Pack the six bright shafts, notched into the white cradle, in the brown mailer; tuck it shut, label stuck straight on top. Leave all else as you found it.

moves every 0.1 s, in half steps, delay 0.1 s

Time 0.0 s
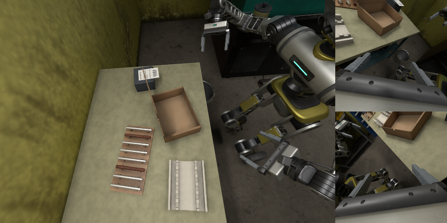C561 R549639415493564423412532535110e608645479 L569647293452557566569478569110e647666254

hold
R500494500 L500494500
R500480500e500482500 L500480500e500482500
R500464500e500464500 L500464500e501464502
R500454500e500454500 L500454500e500454500
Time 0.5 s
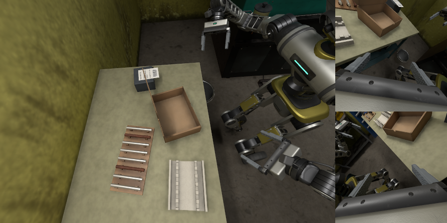C561 R549635415493564423412532535110e608644479 L569643293452557566569478569110e646664254

R500454500e498454501 L500454500e499454498
R500458500e500458500 L500458500e500458500
R500470500e503466498 L500470500e505466504
R500488500
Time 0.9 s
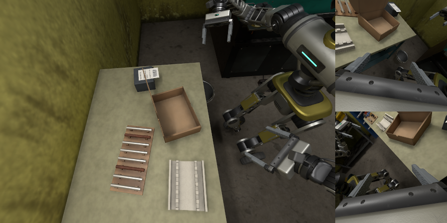C561 R549626415493564423412532535110e608634479 L569634293452557566569478569110e646654254

L500498500
hold
hold
hold
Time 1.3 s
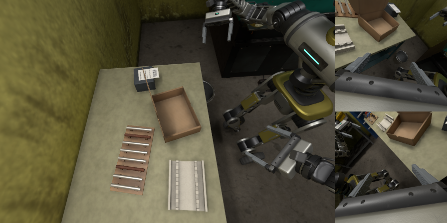C561 R549625415493564423412532535110e608632479 L569633293452557566569478569110e647652254

hold
Le519480481
Le536456463
Le540446458
Le536444460
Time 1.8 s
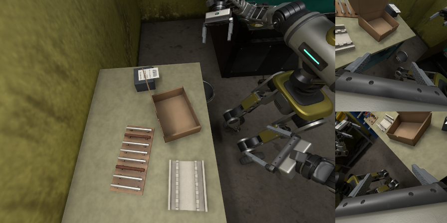C561 R549625415493564423412532535110e608632479 L569633293452557566569478569110e651647250

Le533440462
Le531438466
Le526438469
Le521446477
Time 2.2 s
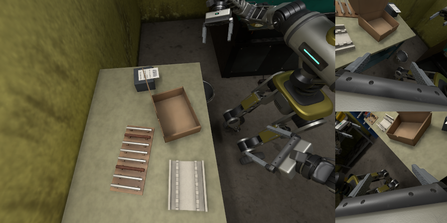C561 R549625415493564423412532535110e608632479 L569633293452557566569478569110e658634242

hold
hold
hold
hold
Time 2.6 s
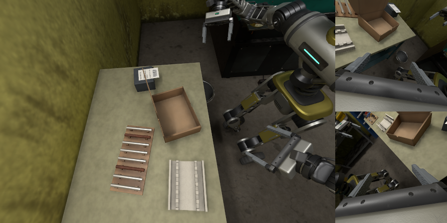C561 R549625415493564423412532535110e608632479 L569633293452557567569478569110e660627239

hold
R499500498
R497500495
R495498492498502501500e490506495
R491498487498504501500e488510493
